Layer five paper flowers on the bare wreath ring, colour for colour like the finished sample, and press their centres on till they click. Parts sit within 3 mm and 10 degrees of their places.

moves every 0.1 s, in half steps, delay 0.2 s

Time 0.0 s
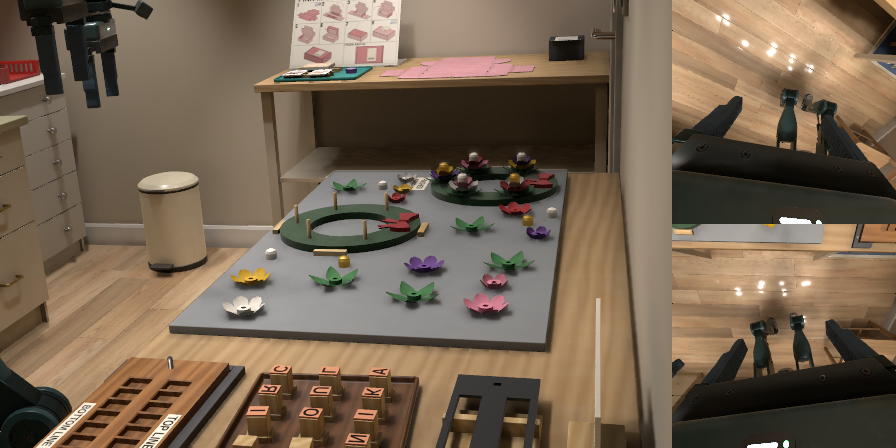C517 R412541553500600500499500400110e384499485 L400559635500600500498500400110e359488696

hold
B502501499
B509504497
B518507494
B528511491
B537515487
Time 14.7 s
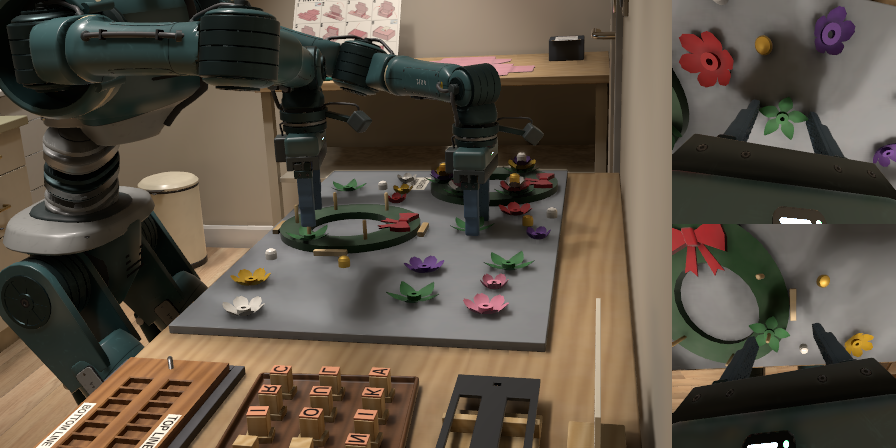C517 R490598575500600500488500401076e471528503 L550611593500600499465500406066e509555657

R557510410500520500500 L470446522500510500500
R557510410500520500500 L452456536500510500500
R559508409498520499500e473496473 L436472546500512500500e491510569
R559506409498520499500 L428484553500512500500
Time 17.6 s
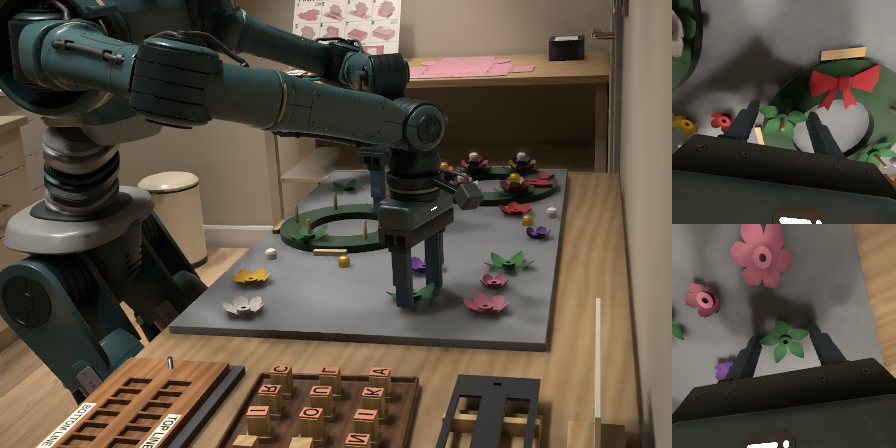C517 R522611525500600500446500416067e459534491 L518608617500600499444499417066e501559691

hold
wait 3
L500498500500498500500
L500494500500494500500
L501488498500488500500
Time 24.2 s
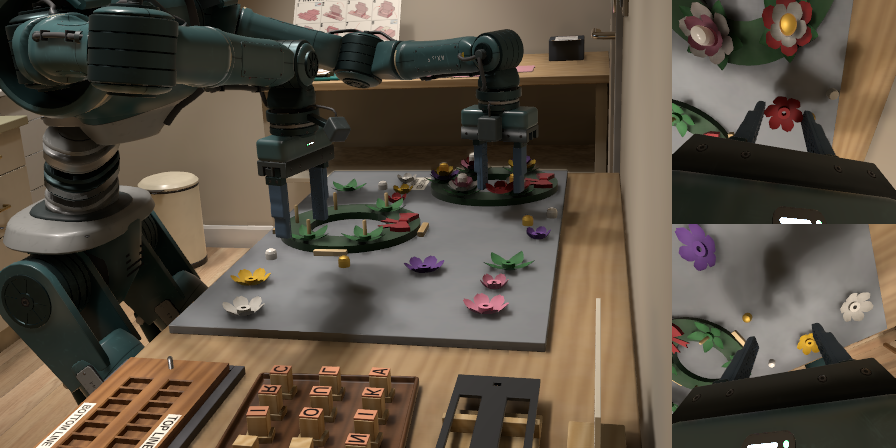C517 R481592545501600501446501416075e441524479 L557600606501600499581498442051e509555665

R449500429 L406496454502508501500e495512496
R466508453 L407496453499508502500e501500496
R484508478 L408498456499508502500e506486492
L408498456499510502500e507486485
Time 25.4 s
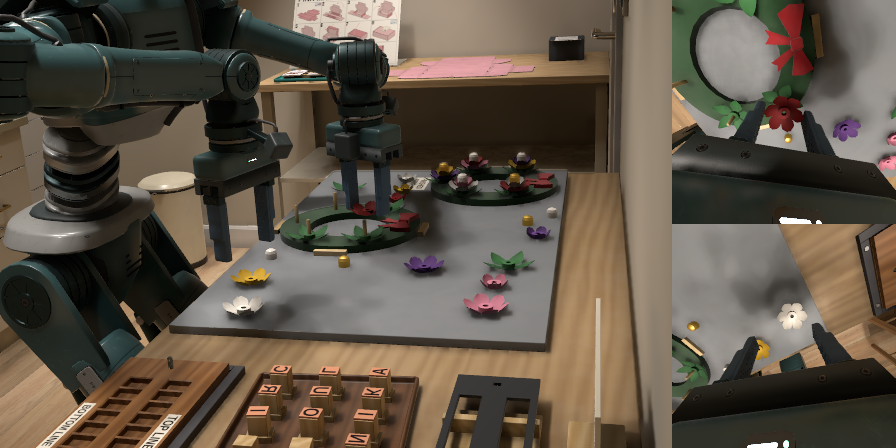C517 R467592527500600500446500416075e418526473 L506599582500600499570499429051e509556656

hold
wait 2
L500502500
L499504502
L499510502
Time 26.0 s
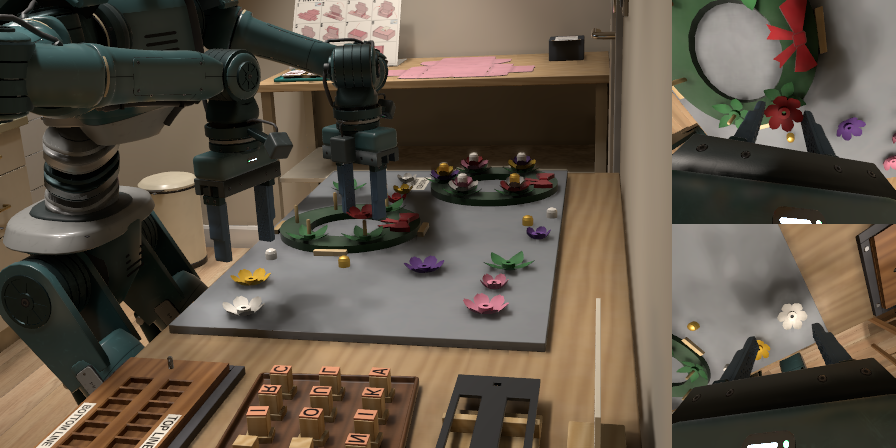C517 R467592527500600500446500416075e418526473 L506600582500600499570499429051e509556656

L500518500
L500524500
L500526500
L500520500
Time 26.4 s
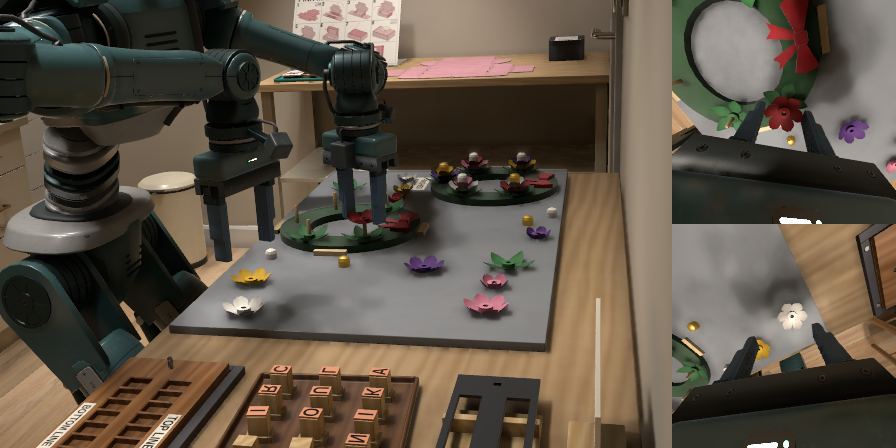C517 R467592527500600500446500416075e418526473 L505603582500600499570499428051e508558657

L500512500
hold
L500502500500500500512
hold
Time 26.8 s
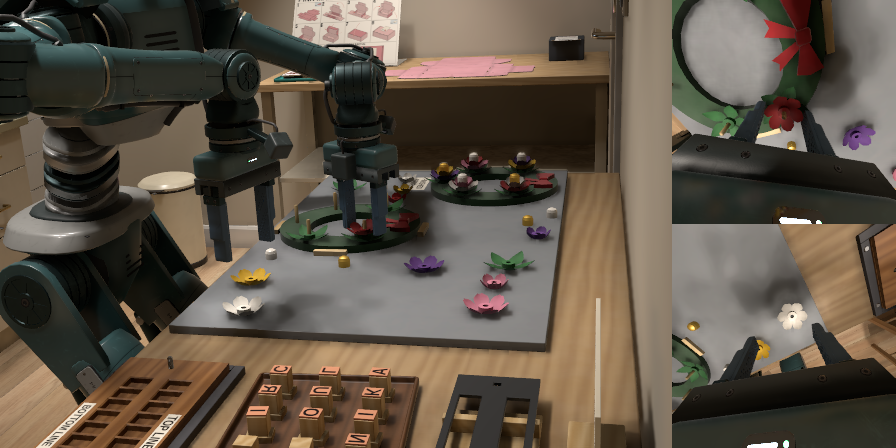C517 R467592527500600500446500416075e418526473 L505606582500600499570499429051e508559657

hold
hold
R500502503
R499506514
R498514529500498500500 L500498500
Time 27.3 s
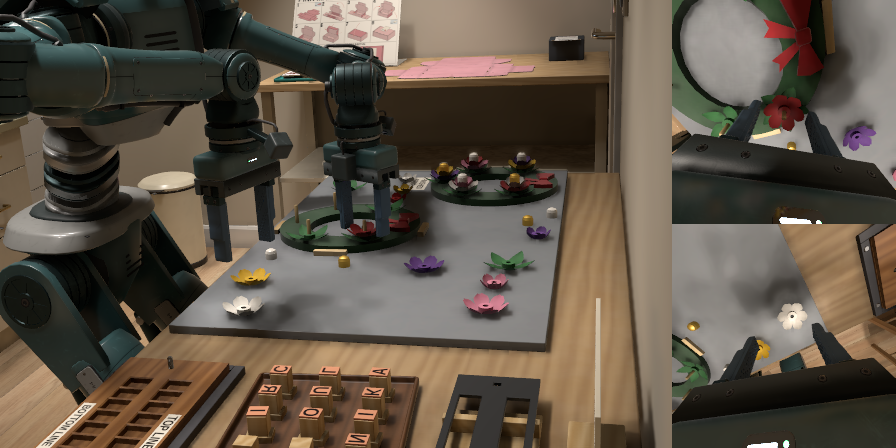C517 R468592527500600500446500416075e418526473 L505606582500600499570499429063e508559657

R494522546500496500500 L500488500500504500500
R493528561500496500497 L500476503500510500500
R496534573500496500500e587506522 L500468516500516500500
R498536577500494500497e597510532 L498466534500520500513
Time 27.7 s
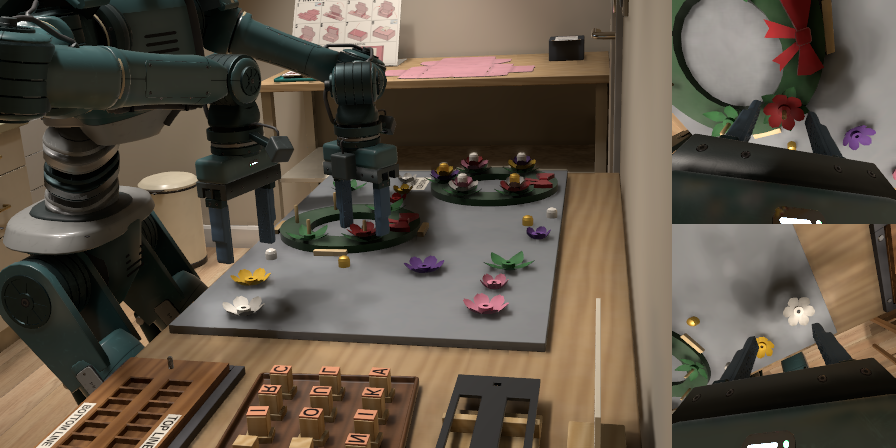C517 R467596534500600500447500415075e428527474 L505605582500600499569499427063e508558657

R495534562500494500500 L498474564500524500500
R492528539503496500497 L497486589500526500500
R494516518503498500500 L494498602502526501500
R496506505500498500497 L493506606502524501500
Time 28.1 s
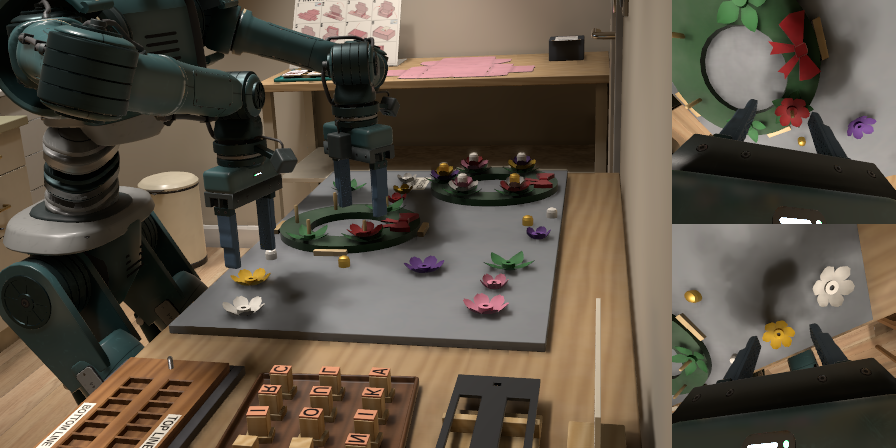C517 R466602547500600499450500413069e442529479 L505599589501600499559499419076e509555663

L496508606502524501500
L496506606500524500500
L494506605500524500500
L494508605502524501500
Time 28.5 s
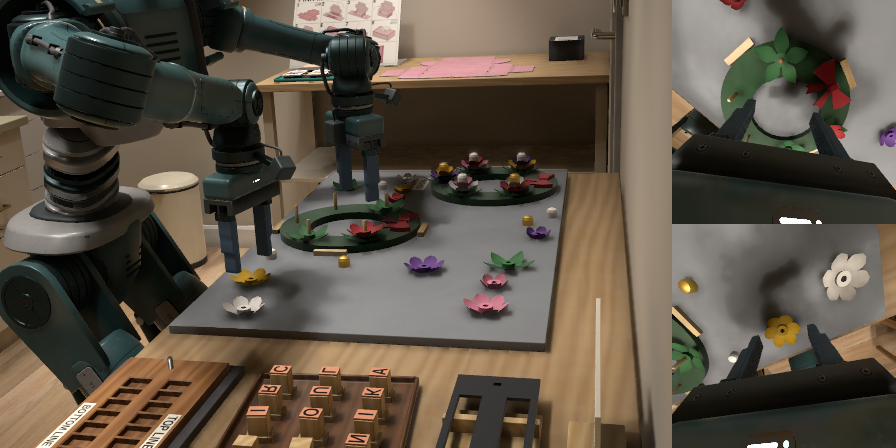C517 R465604549500600500451500413063e444531480 L504599613500600499541499409076e504553691

L495508603502526501500
L494506605502526501500
L494506605500524500500
L494506605500524500500
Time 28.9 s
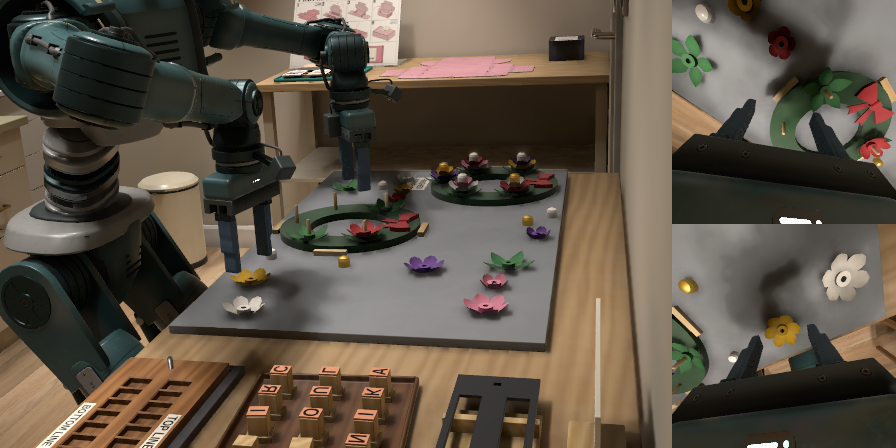C517 R465604549500600500451500413063e444531480 L503601635500600499524499403076e491547712

L494508605502524501500
L497508602502526501500
L497514579500526500500
L498516552500524500500
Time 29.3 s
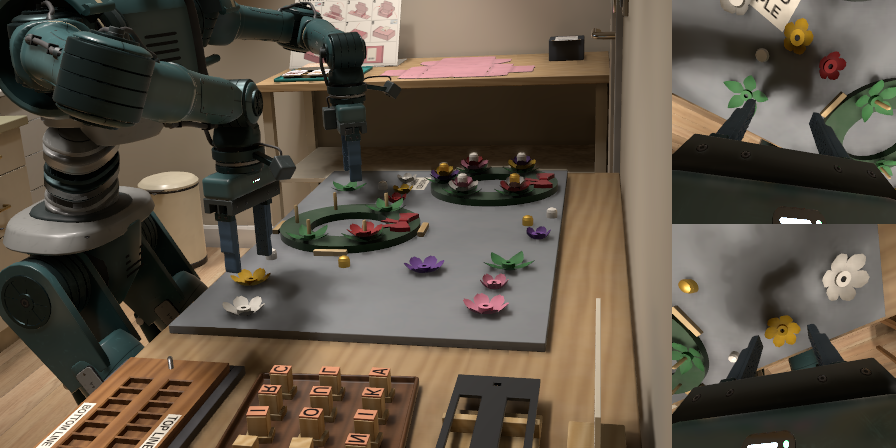C517 R465604549500600500451500413063e444531480 L502602657500600499507499400076e473539728

L499512524
L501504508
hold
hold
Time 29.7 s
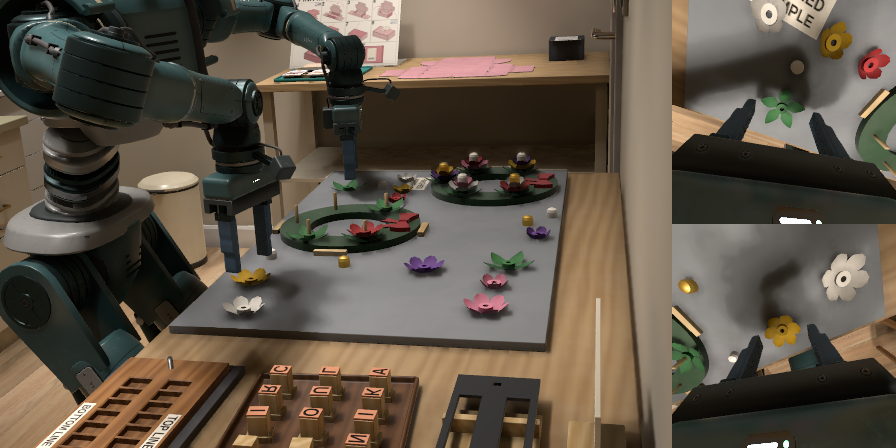C517 R465604549500600500451500413063e444531480 L501605666500600499493499400076e467535732

L500500500500502500500
hold
hold
R499516504
R498530509
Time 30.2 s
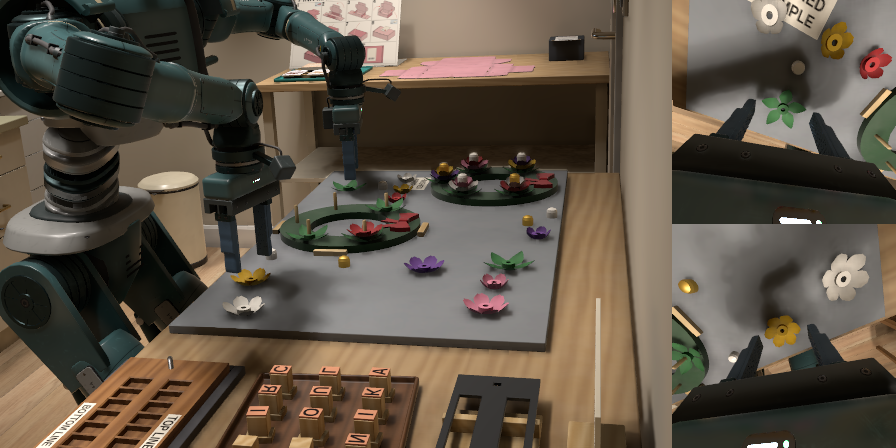C517 R465604549500600500451500413063e444531480 L501605666500600499493499400076e467535732

R499532507
R500524503500500500497
R500514500501500498496
R500508500
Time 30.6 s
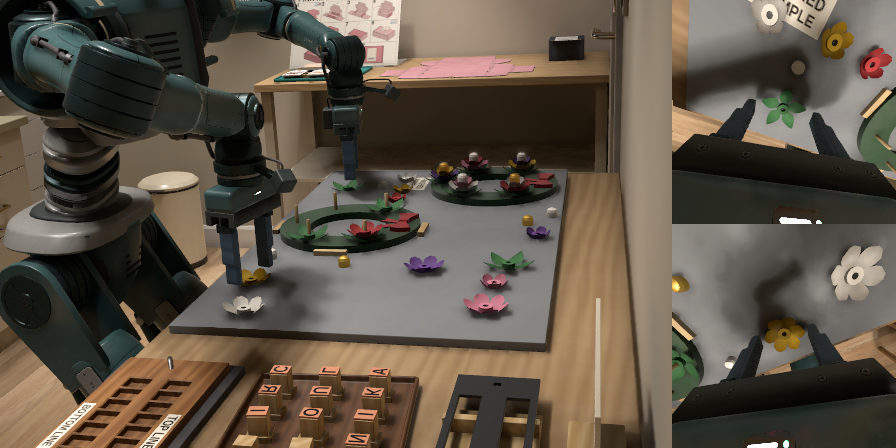C517 R466609550500600500451500413063e446533481 L502605666500600499493499400076e467535732

R500502500500500500497
hold
R500498500500500500497
hold
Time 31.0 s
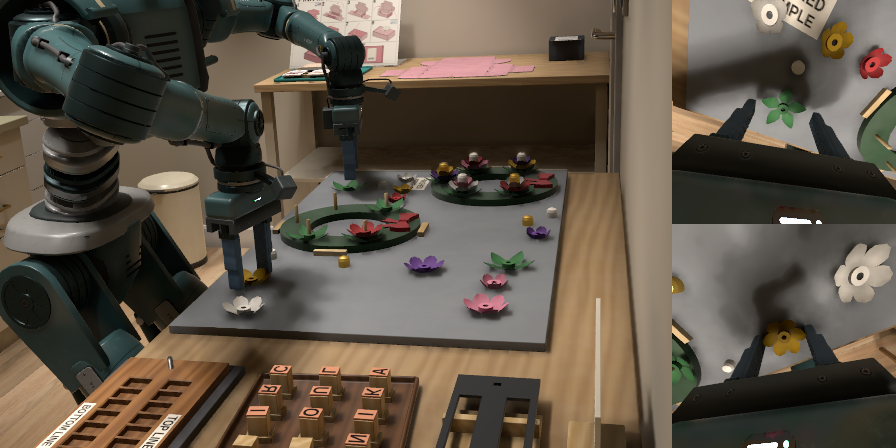C517 R465611550500600500451500413056e446535482 L501605666500600499493499400076e467535732

R500500500
hold
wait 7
R500496500
R500480500
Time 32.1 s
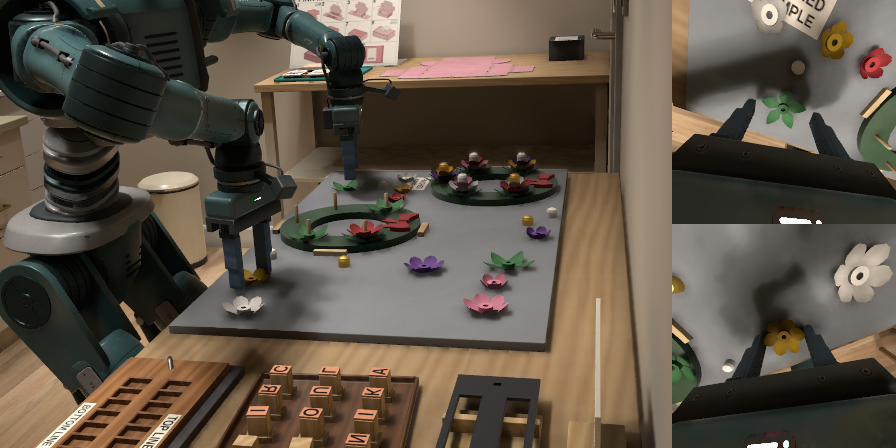C517 R465611550500600500451500413053e446535482 L501605666500600499493499400076e467535732

R503460502500498500500
R512440514500496500500
R522432530500494500500
R541446558500492500500e570468544
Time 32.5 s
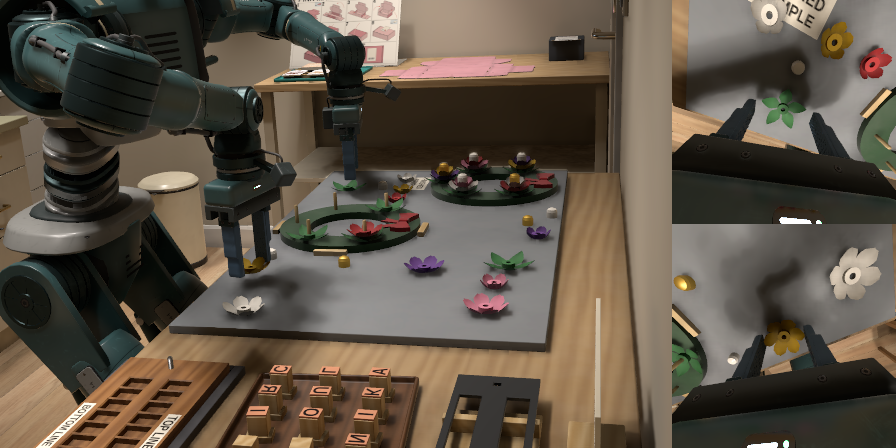C517 R466605551500600500452501412053e445533481 L501605666500600499493499400076e467535732

R558470578500490500500e594476568
R567490590499490502500
R567500593500492500500
R567504593500492500500
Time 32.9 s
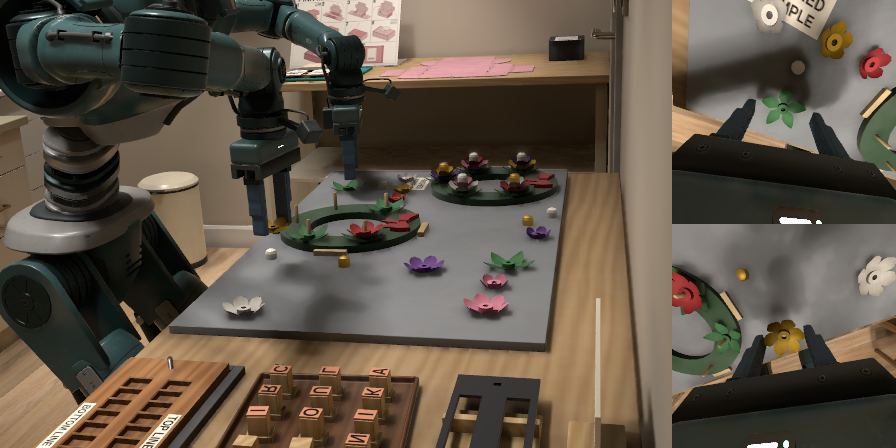C517 R477596566500600500458500409053e463526494 L502605666500600499493499400076e467535732

R567502593501492498500
R567502593501492498500
R567502593501492498500
R568504591500492500500
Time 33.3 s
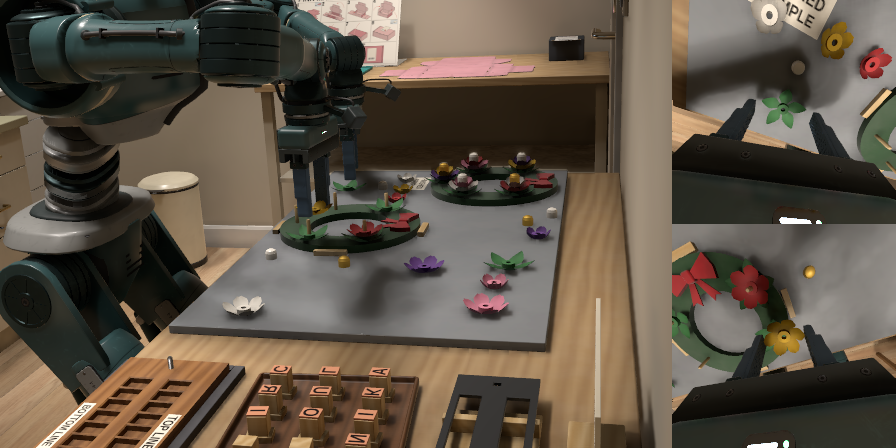C517 R491596585500600500463500407053e478528513 L502605666500600499493499400076e468535732

R570504593501492498500
R570504593501492498500
R567504590501492498500
R558504576501492498500
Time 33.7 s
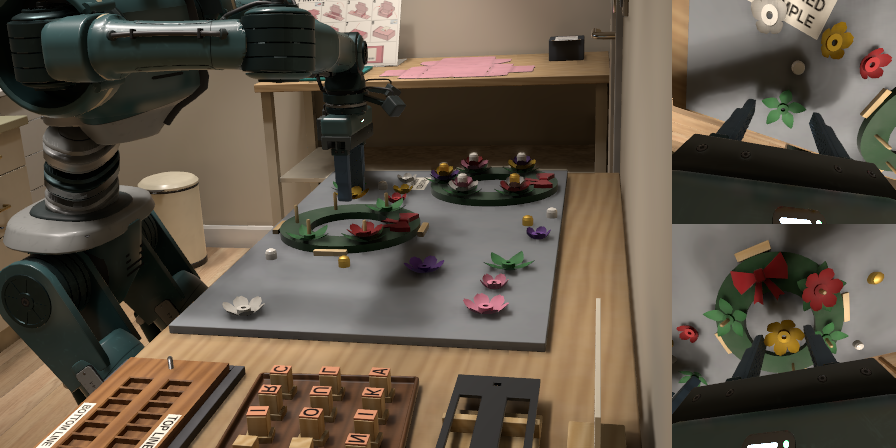C517 R506597604500600500469500405053e485530534 L502605666500600499493499400076e468535732

R547506560501492498500
R532510537501494498500
R516512518501496498500
R508510503
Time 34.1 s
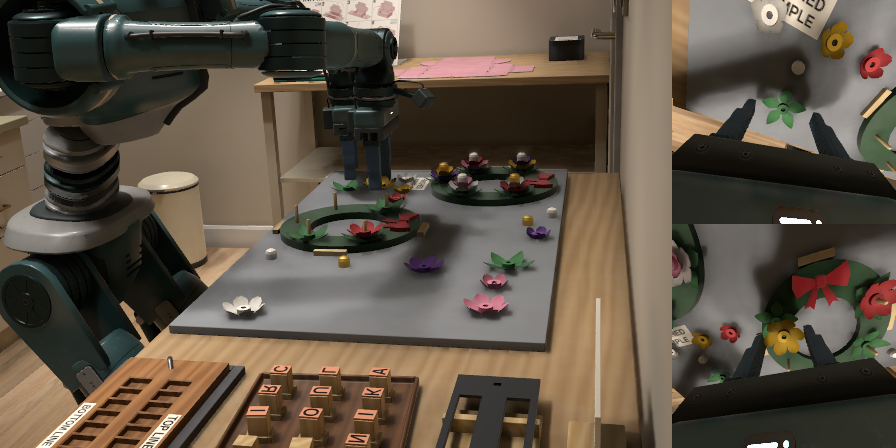C517 R516598617500600500474500404053e487532550 L502605666500600499493499400076e468535732

R503504500
hold
hold
hold
R501502498 L501514498
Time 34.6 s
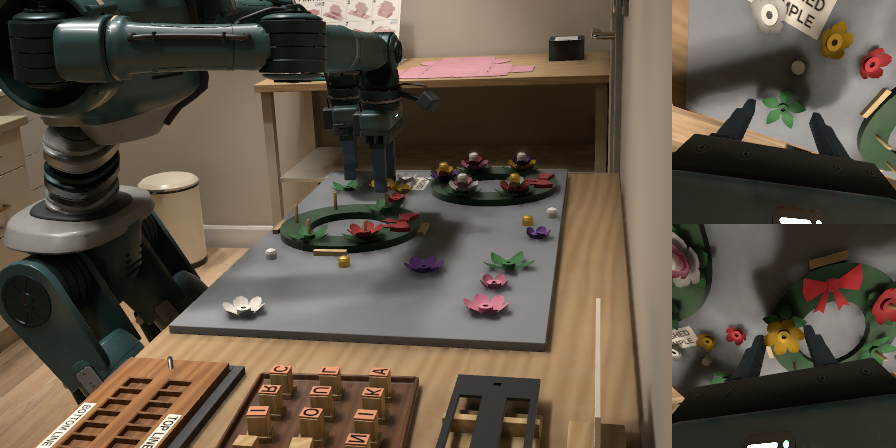C517 R516599618500600500474500403053e486533551 L501605666500600499493499400076e467535732

R501506498 L501528498
R501514498 L501532498
R500520500 L500524500500500500497
R500524500 L500514500500500500496
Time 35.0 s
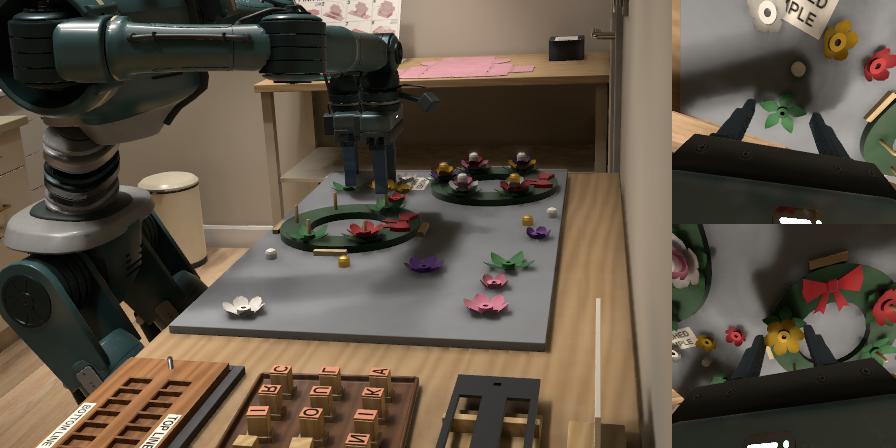C517 R517600618500600500474500403053e486533551 L502608666500600499493499400076e468536731

R500524500 L500506500
R500520500 L500502500500500500497
R499512502
R500506500 L500500500500500500497
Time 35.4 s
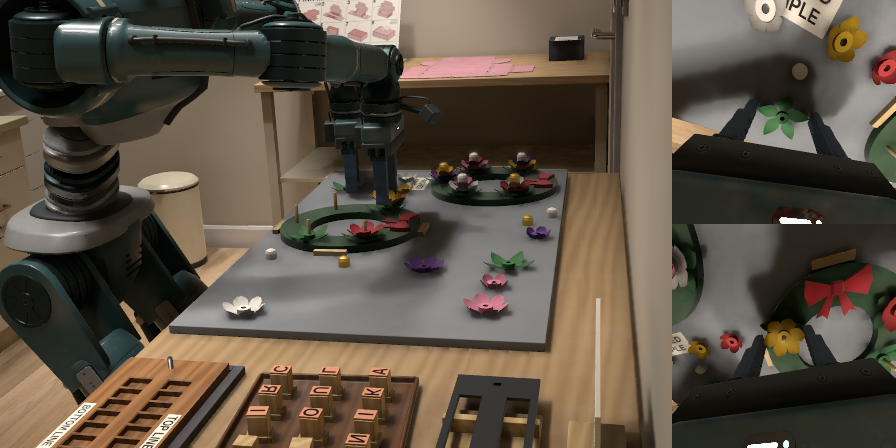C517 R517605617500600500474500403053e486536551 L502611666500600499493499400069e469537731

R500502500500500500510
hold
hold
hold
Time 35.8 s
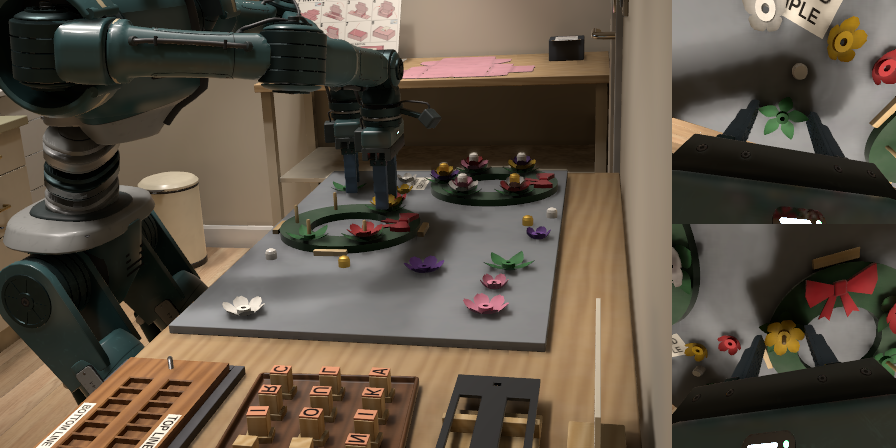C517 R517606618500600500474500403060e486537551 L502611666500600499493499400067e469537731

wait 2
R500498500
R500488500500502500500
R500476497500504500500
R502466484500510500500
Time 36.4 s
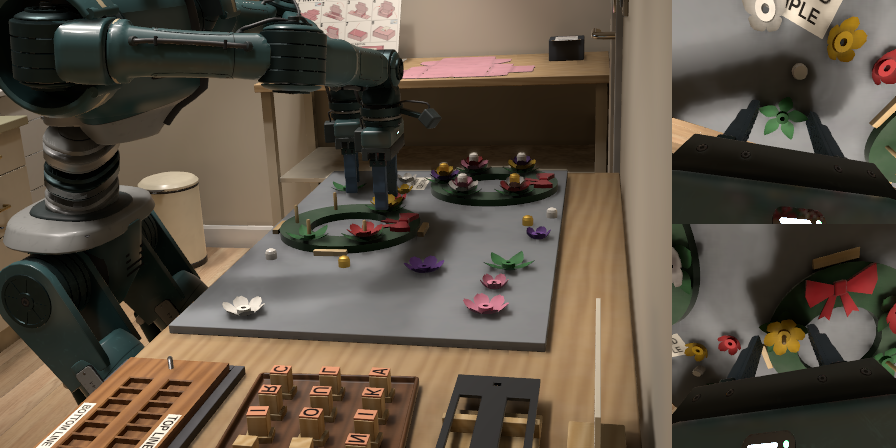C517 R517606618500600500474500403063e486537551 L502611666500600499493499400066e469537731

R507464468500514500500
R517472437500516500500
R521486412500516500500 L500498500
R525496397500516500500 L500484500500502500500
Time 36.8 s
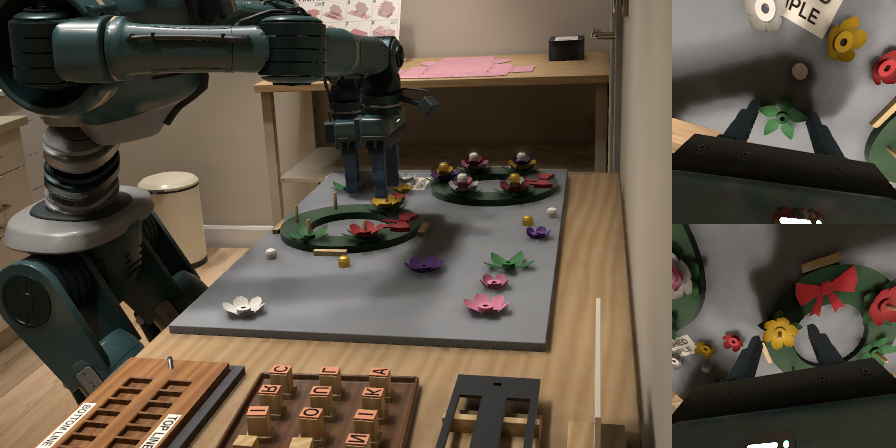C517 R517600614501600500468500405063e486533548 L502611666500600499493499400066e469537731

R526502396500516500500 L499466494500508500500
R526506396499516502500 L497450478500516500500
R526506396499516502500 L495446455500522500500
R526506396500514500500 L491458430500524500500
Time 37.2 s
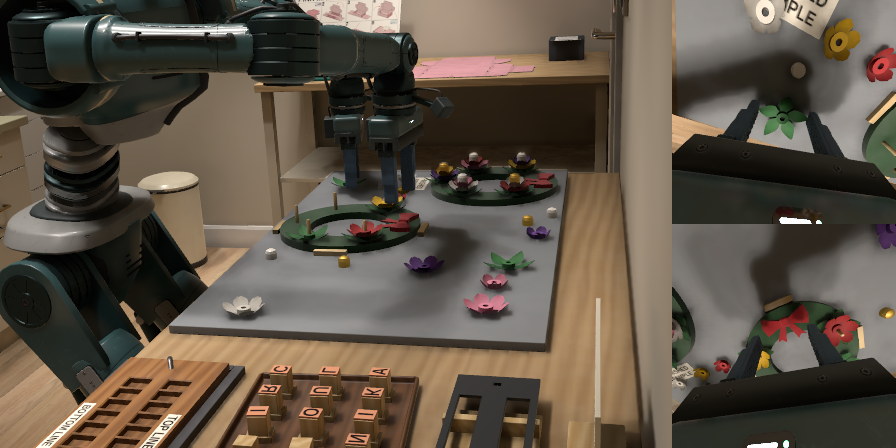C517 R522598592501600500456501410063e483531527 L502606665500600499489499401066e469536731

R526506396500514500500 L489474413500524500500
R526506396500516500500 L488486402500524500500
R526506396500516500500e475494450 L488492402500524500500
R526506396498516499500 L488494402500524500500e581532413
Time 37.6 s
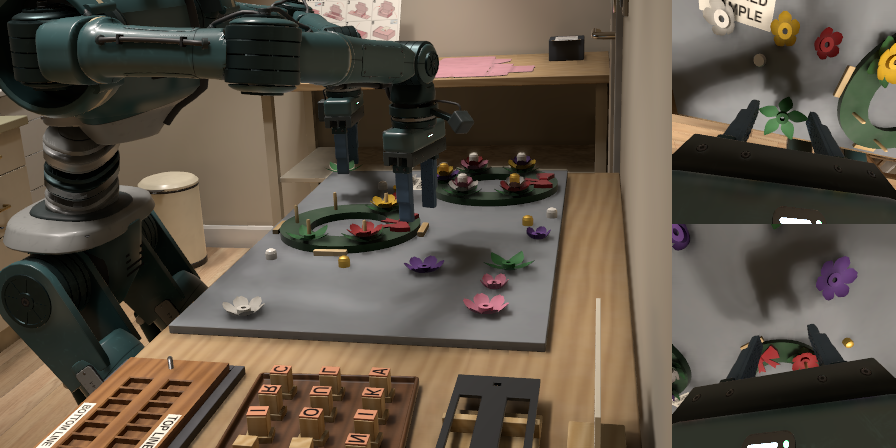C517 R527599570500600501447501415063e478532514 L500599650500600499472499404066e483543721

R526504396497516500500 L488494405500526500500e573524410
R526506396499516502500 L490500416500526500500
R525506397500516500500 L491506434500524500500
R525506397500516500500 L495512461500518500500
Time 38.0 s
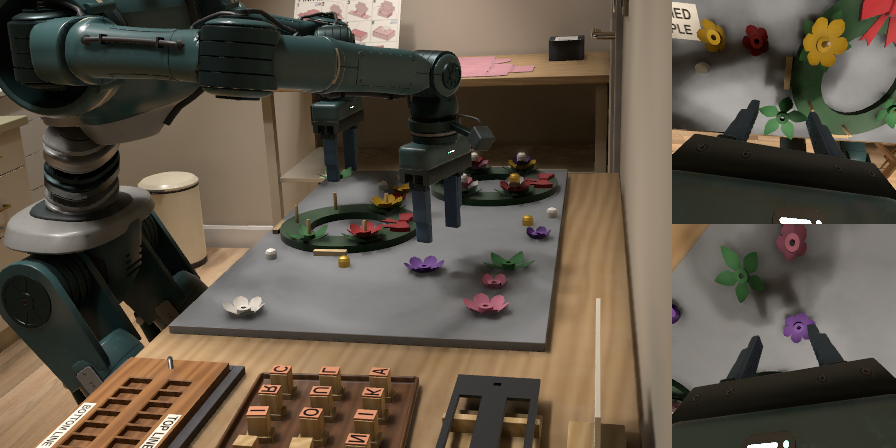C517 R532600551501600500438500421063e474531507 L497597632500600499457499410066e495548708

R527504397500516500500 L498512483500512500500
R527504397500516500500 L500508497
R525506400498516499500 L500504500
R518512422498516499500
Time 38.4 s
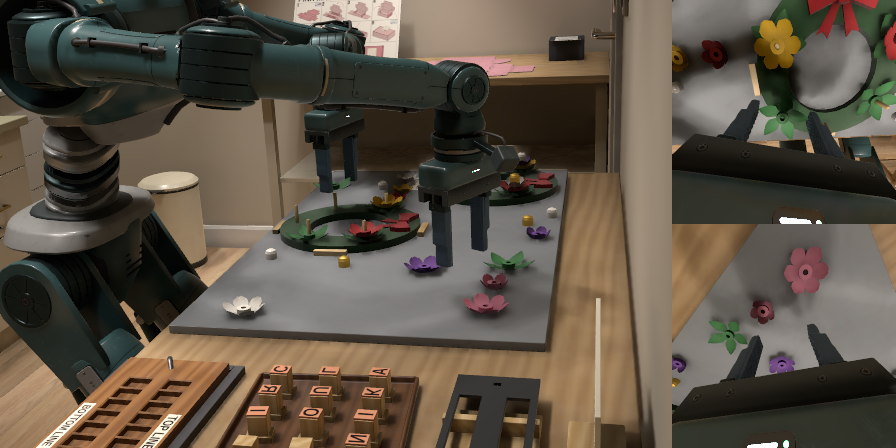C517 R538601527500600501429500430063e469532501 L496599623500600500445500417066e501551698

R512516449498514499500 L500500500
R506512477
R503504492
R500500500500502500500
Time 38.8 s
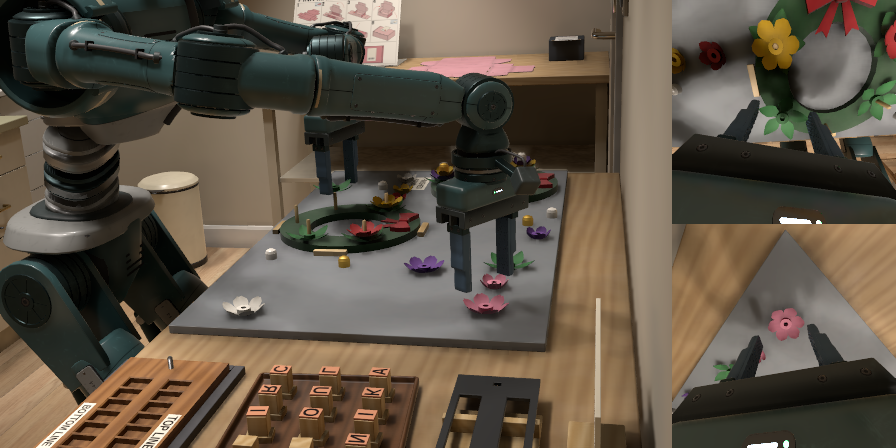C517 R541604512501600500422500438063e469534501 L496600623500600500445500417066e501551698

hold
R500500500500500500500
hold
hold
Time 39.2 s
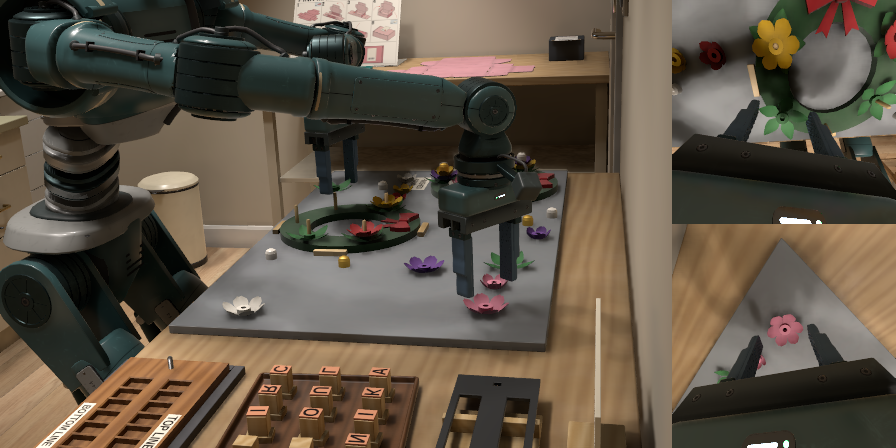C517 R541604512501600500421500438063e469534501 L496600623500600500445500417066e501551698

hold
R498514503500502500500 L500502500
R496530505 L500504500
R496534502 L500512500
R498526499500502500497 L499520502
R500514500500500500496 L497532500
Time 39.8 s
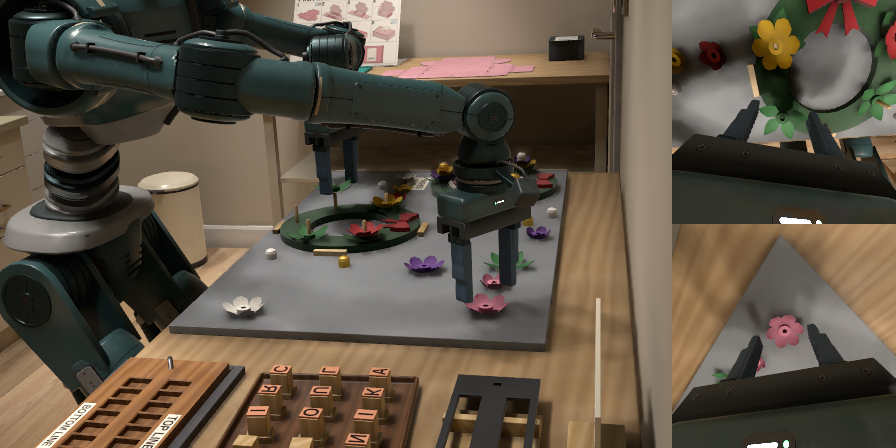C517 R541607512501600500421501439063e469536501 L496600623500600500445500417066e501551698

L500536500
R500502500500500500497 L500528500
L500516500
R500500500500500500497
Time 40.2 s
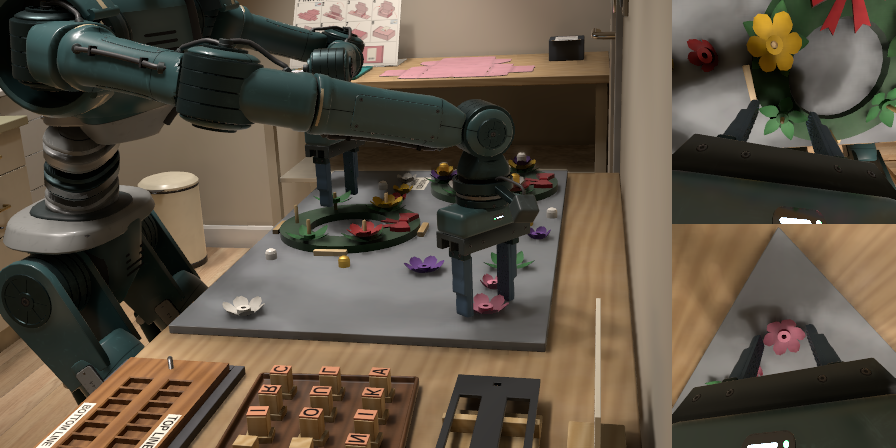C517 R541610512500600500421500439056e469538501 L496606623500600500445500417066e499554698

L501502498500500500511
hold
L500500500
hold
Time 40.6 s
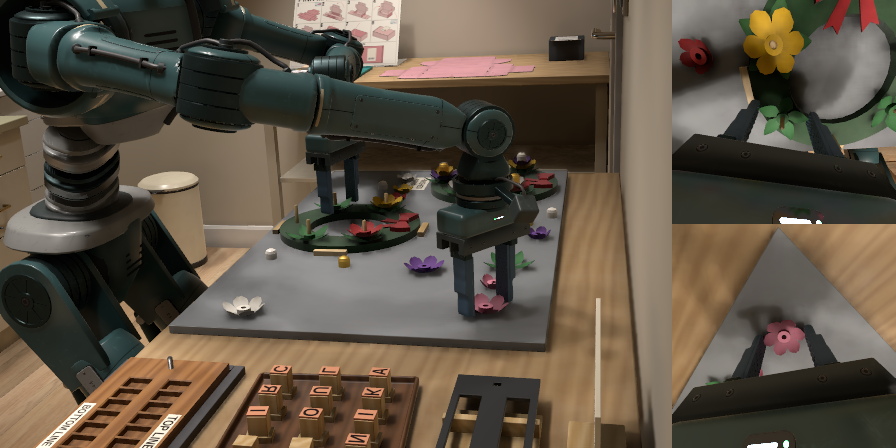C517 R541610512500600500421500439054e469538501 L496608623499600500445500417071e499555698

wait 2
L500498500
L500488500498496499500
L502476501498492499500
L505464509500484500500
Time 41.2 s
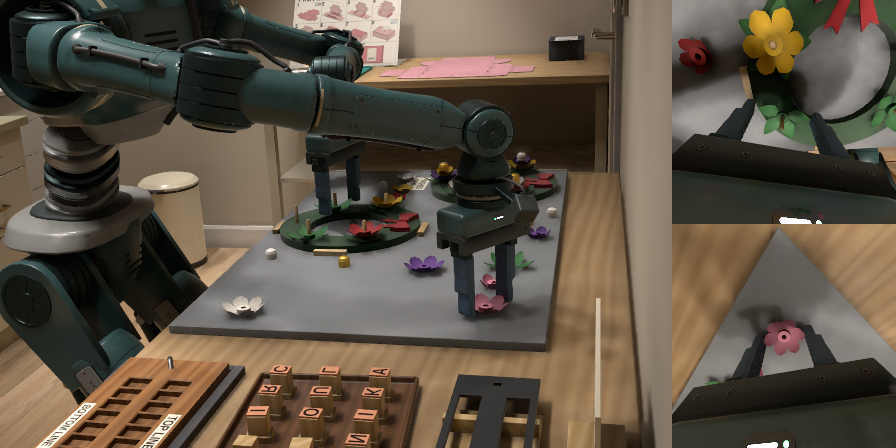C517 R541610512500600500421500439054e469538501 L496608623500600500445499417077e499554698

L513460523502478501497
L529466548500474500500
R500496500 L545480573500474500497
R499482502500498500500 L553496588500474500500
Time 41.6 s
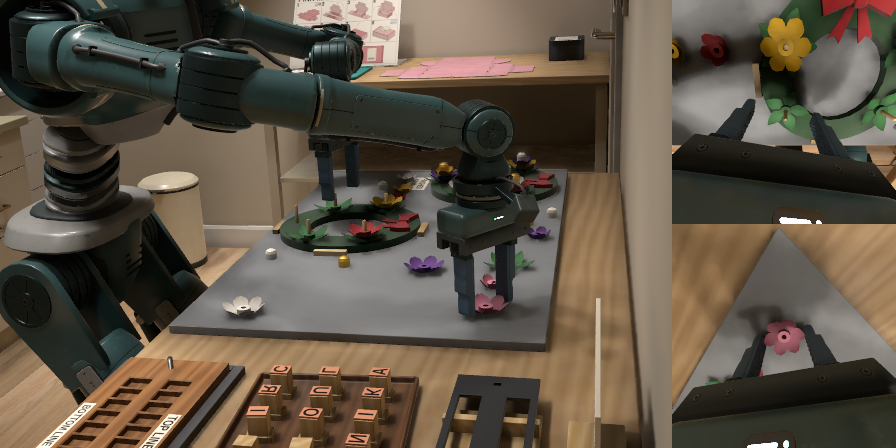C517 R541610512501600500421500439054e469538501 L498600626500600499456499410074e498550703

R498464506500496500500 L555506589500474500497
R489450527500490500500 L557510590500472500500
R479446550500486500500 L555508589500474500497
R468462577500484500500 L554510590500474500500
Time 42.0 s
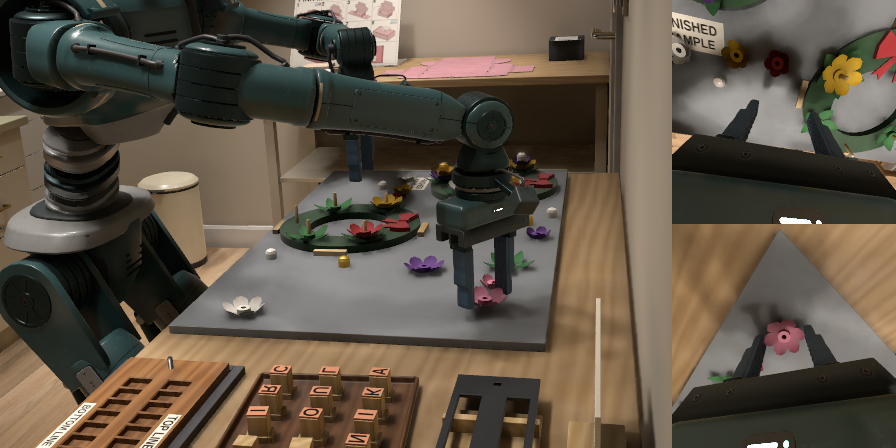C517 R540606513501600500422500438054e468534500 L509600643500600499474499403068e487544718

R460480593500486500500 L555510589500474500497
R455494602499486502500 L557510590500472500500
R457496604499484502500 L553510585501474498497
R456498605502484501500e515488517 L539516566501474498500
